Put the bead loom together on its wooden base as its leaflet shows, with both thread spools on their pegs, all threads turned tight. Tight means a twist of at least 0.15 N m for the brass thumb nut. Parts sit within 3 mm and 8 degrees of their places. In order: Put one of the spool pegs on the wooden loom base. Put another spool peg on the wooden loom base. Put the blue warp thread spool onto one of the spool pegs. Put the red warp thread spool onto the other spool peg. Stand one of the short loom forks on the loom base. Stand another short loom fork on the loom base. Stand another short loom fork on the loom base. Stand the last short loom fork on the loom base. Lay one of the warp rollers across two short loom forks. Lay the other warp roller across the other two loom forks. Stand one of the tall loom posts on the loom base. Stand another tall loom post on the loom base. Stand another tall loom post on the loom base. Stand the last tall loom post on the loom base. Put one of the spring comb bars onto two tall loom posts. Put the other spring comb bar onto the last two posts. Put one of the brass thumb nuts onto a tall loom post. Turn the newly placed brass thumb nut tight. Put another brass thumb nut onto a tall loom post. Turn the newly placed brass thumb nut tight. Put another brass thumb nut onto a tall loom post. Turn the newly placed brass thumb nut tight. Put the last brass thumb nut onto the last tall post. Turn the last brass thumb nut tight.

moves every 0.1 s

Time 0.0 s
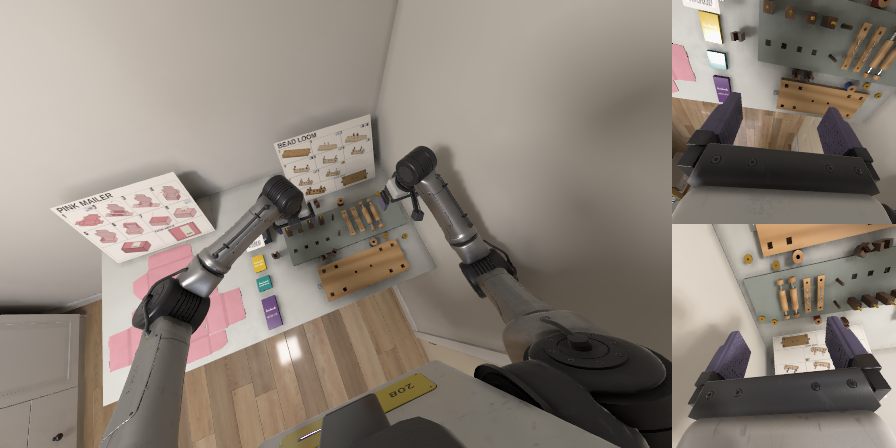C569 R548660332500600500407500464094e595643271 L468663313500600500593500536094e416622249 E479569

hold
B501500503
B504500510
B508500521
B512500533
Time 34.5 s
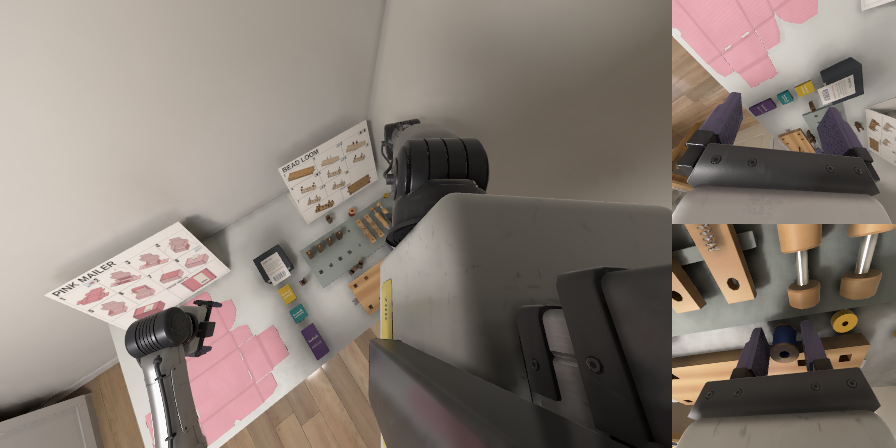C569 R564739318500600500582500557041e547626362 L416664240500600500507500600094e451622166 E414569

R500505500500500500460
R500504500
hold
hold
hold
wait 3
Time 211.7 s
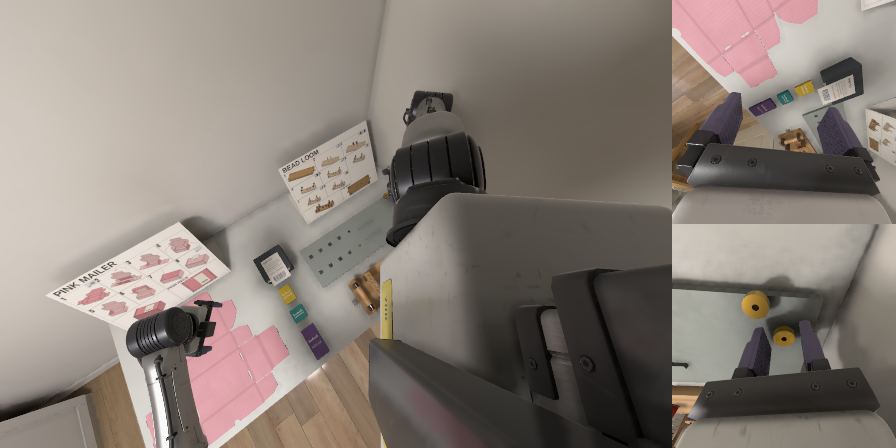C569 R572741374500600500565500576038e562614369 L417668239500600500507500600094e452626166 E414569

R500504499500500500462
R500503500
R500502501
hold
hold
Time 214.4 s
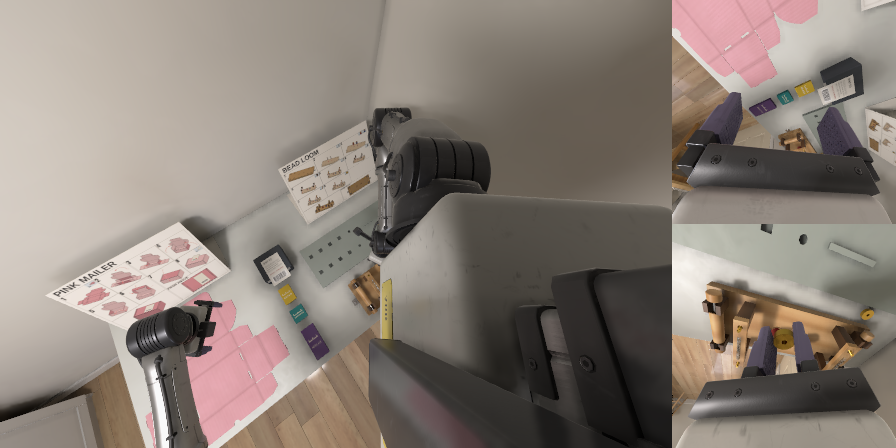C569 R538712294500600501546499589024e539624367 L417668239500600500507500600094e452626166 E414569

R478492447499496500500
R483505461499497501500
R490518478
R496520493
R499514498500500500500
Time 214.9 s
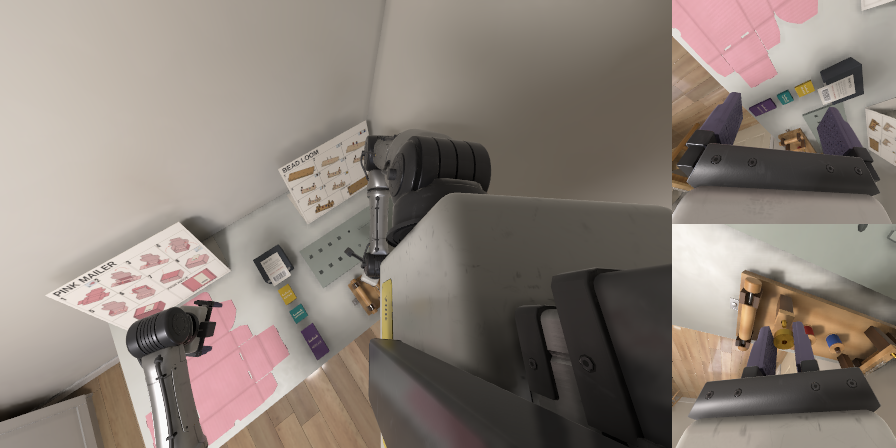C569 R532716280500600500543500590024e535637356 L417668239500600500507500600094e452626166 E414569

R500508500
R501506501
R500504501
R500502500
R500501500
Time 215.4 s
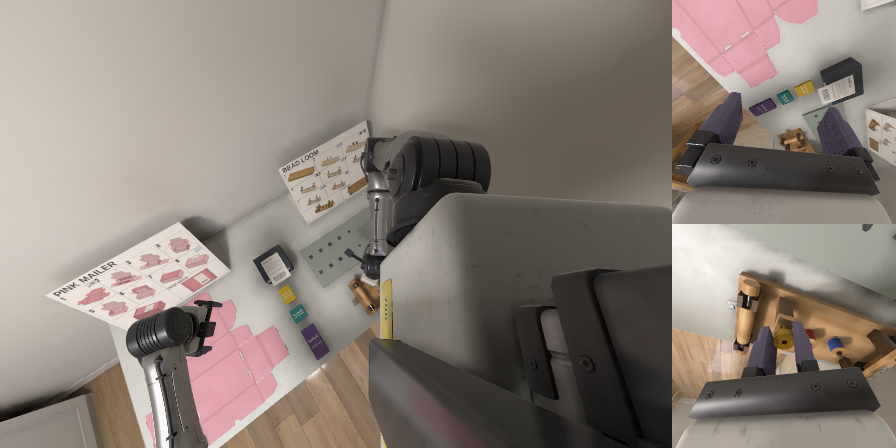C569 R532719281500600500543500590024e535638355 L417668239500600500507500600094e452626166 E414569

hold
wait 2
R500501500
R500503500
R500505500
R500505500
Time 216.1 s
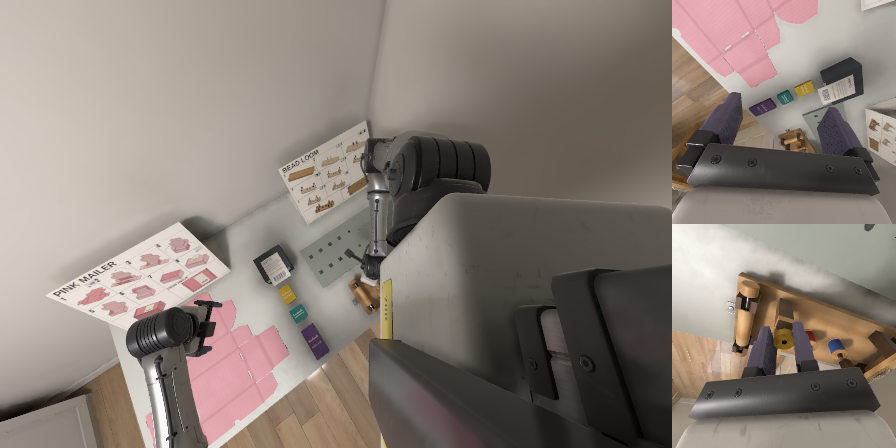C569 R532720281500600500543500590024e535638354 L417668239500600500507500600094e452626166 E414569

R500505499
R500505500
R500504500
hold
hold
R500501500500525500500
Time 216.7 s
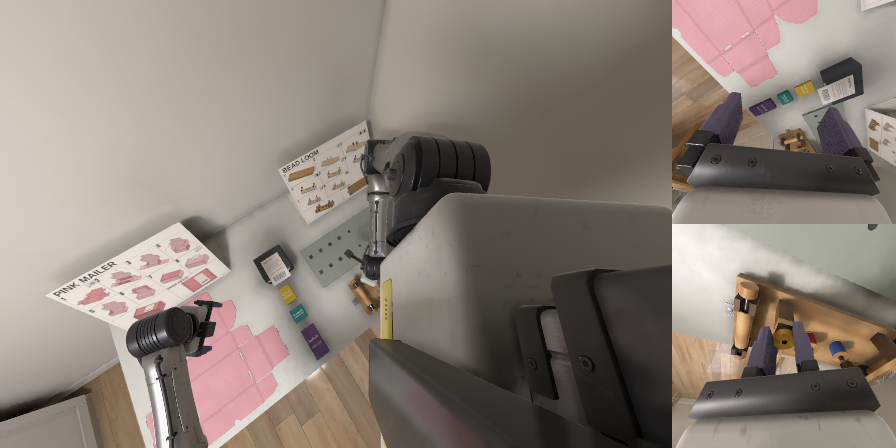C569 R532722281500600500543500590024e535639354 L417668239500600500507500600094e452626166 E414569

R500501500500550500500
R501501500500562500500
R501501500500563500500
R501501500500564500500e531500495
R501501500500564500500
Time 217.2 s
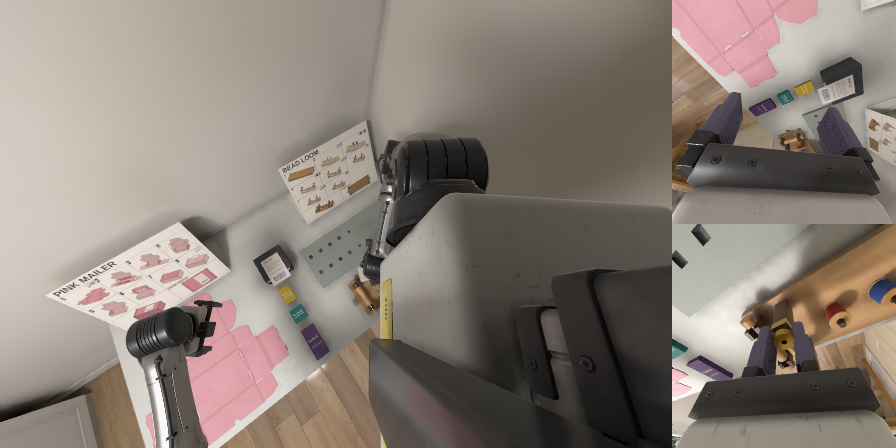C569 R533722281500600500599500514024e550639352 L417668239500600500507500600094e452626166 E414569

R500501500500564500500
R501501500500564501500
R501501500500564501500
R501501500500564501500
R500501500500563500500
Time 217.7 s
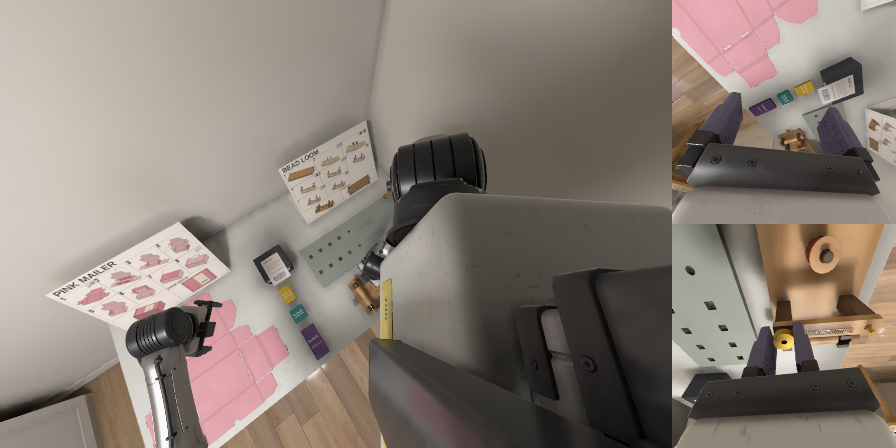C569 R533722281500600500555500417024e568639344 L417668239500600500507500600094e452626166 E414569

R500501500500563500500
R500501500501564500500e540499467
R500501499501564500500
R500501499501564500500
R500501500500564500500
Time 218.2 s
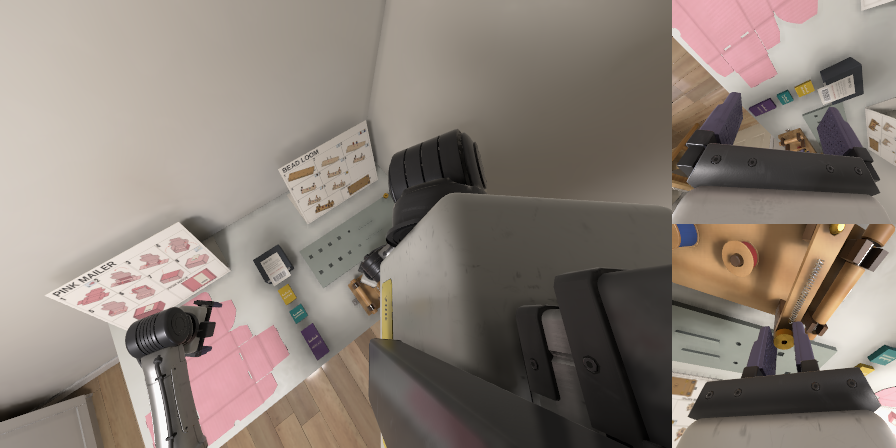C569 R533722280500600500449500414024e588638326 L417667239500600500507500600094e452626166 E414569

R500501500500563500500e534495444
R500501500501564500500
R500500500501564500500e523494433
R500500500501564500500
R499500500500563500500e509494427
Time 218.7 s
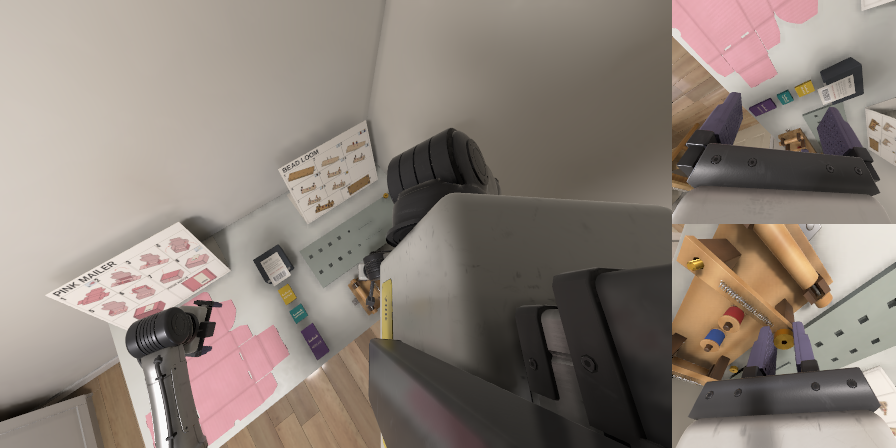C569 R533722280500600500400500508024e602635295 L417668239500600500507500600094e452626166 E414569

R499500500500563500500
R500500500501564500500e495494438
R500500500501559500500e495496463
R500500500500538500500e497499487
hold
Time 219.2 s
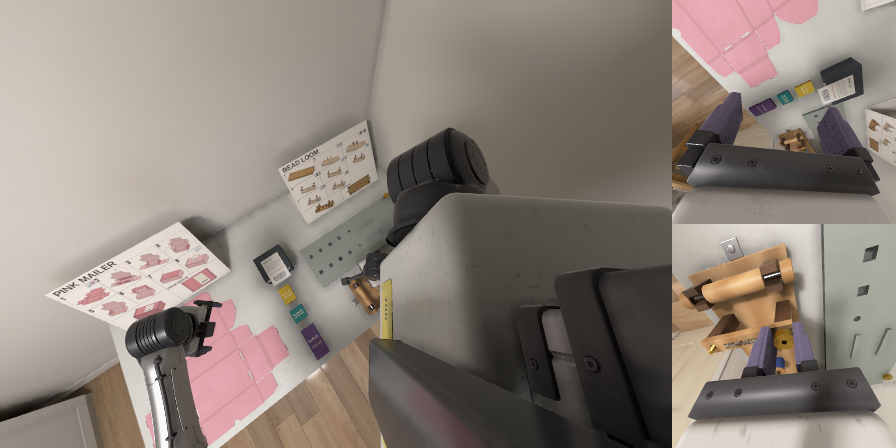C569 R532722280500600500452500588024e601632270 L417668239500600500507500600094e452626166 E414569

R500500500500503500500
hold
R500500500500500500510
hold
hold
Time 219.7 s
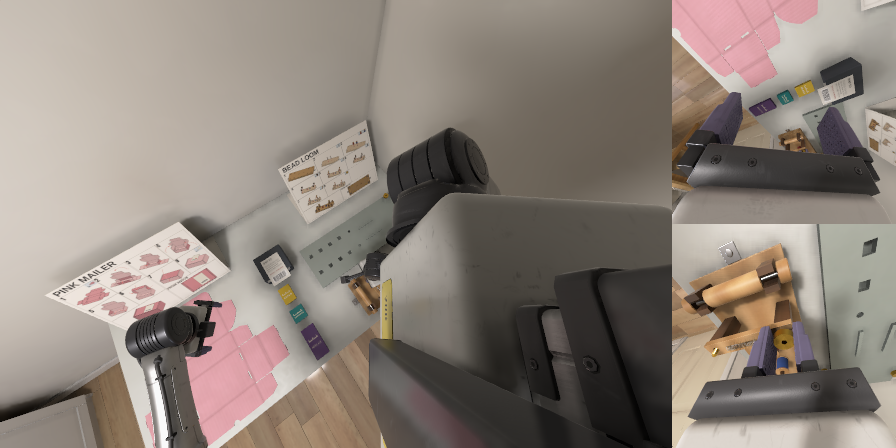C569 R532722280500600500454500589024e601632270 L417667239500600500507500600094e452626166 E414569

hold
R500500500500496500500
R500500500500476500500
R500500501500453500500e505506558
R500500502500440500500
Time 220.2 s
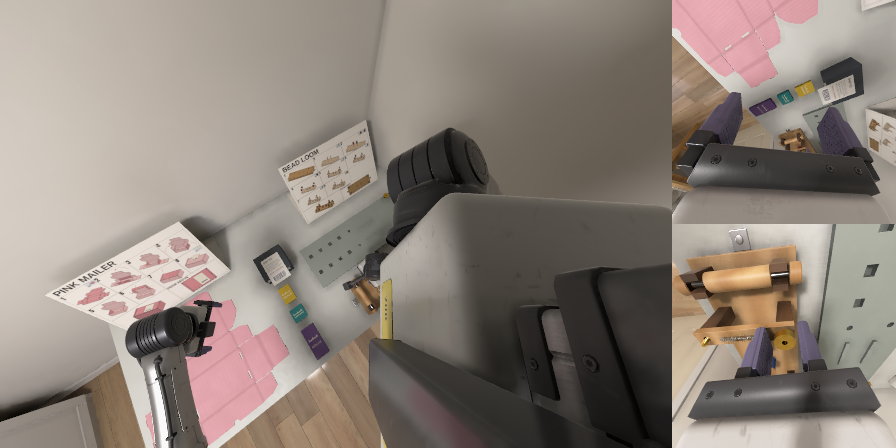C569 R532722280500600500428499570034e603633280 L417667239500600500507500600094e452626166 E414569

R500500501500437499500e493508577
R500500499499437499500
R500500500500437500500e478506571
R500500500499437500500
R500500500499437500500
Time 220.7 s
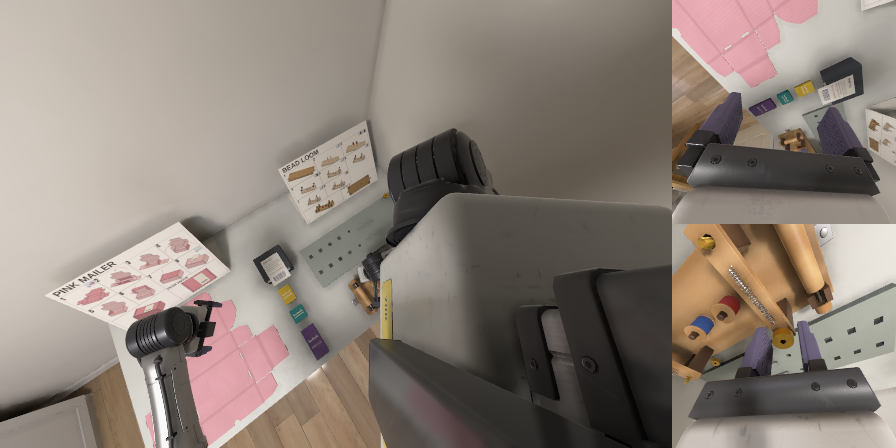C569 R533722280500600501406500466034e595637316 L417668239500600500507500600094e452626166 E414569

R500500500500438499500e462504554
R500500500500438500500
R500500501500437500500
R500500500499438499500
R500500500500438499500
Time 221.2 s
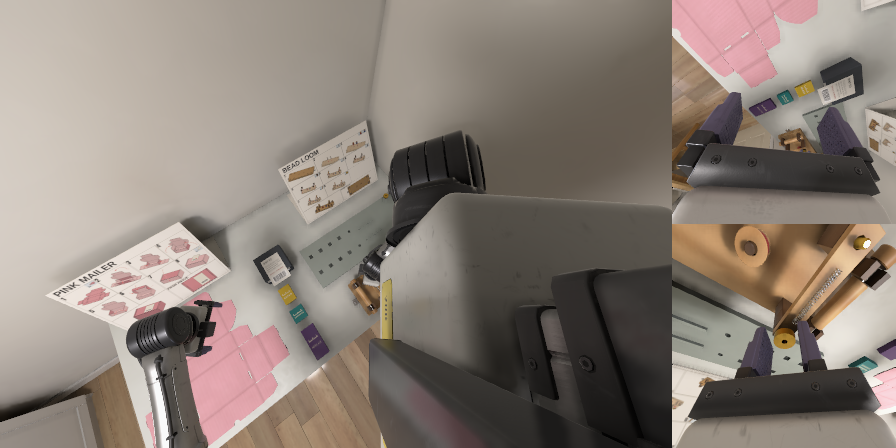C569 R533722280500600500489500401034e575639339 L417668239500600500507500600094e452626166 E414569

R499500500500438499500
R500500500500438500500
R500500500499438500500e460501519
R500500500499437499500
R499500500500438499500
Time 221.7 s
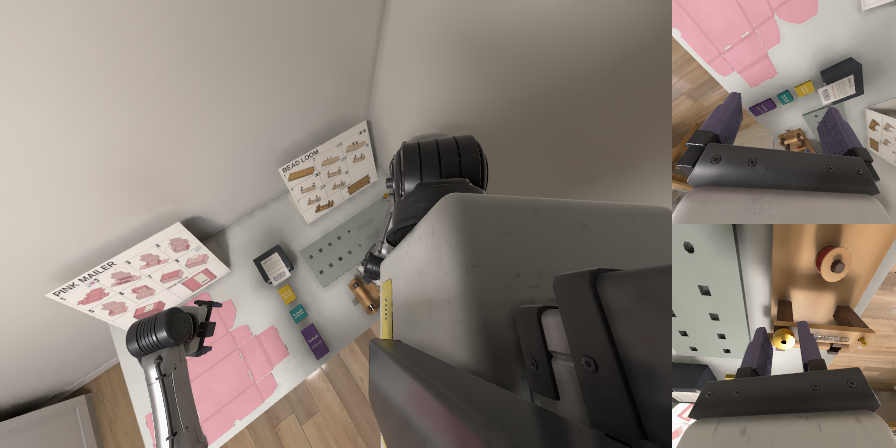C569 R533722281500600500584500446034e555639350 L417668239500600500507500600094e452626166 E414569

R500500499500438500500
R501500499500438500500
R500500501500438500500
R499500500500437499500
R500500500500437499500
